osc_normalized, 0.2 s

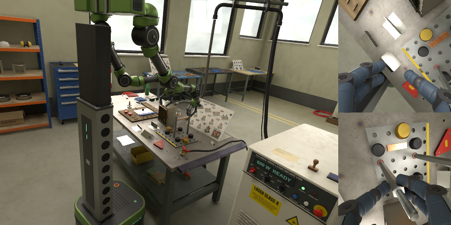R 661 -221 961, -28 9 -96, -92 26 29, 12, tips 0 -16 145, 12 11 147, -12 15 147. L 513 -39 1035, -15 25 -96, 48 -83 -29, 30, tips 0 24 146, 12 -23 147, -12 -23 147. Base. Camera -761 -1147 1617, 72 59 -36, 66 -74 10

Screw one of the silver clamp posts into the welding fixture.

[-0.009, -0.010, -0.006, 0.003, 0.005, -0.598, 0.86, 0.000, 0.000, 0.000, 0.000, -0.019, -0.004, 0.000, 0.000, 0.000, 0.000, 0.000, 0.000, 0.000, 0.000, 0.000, 0.52, 0.000, 0.000, 0.000, 0.000, 0.000, 0.000, 0.000, 0.000, 0.000, 0.000, 0.000, 0.000]
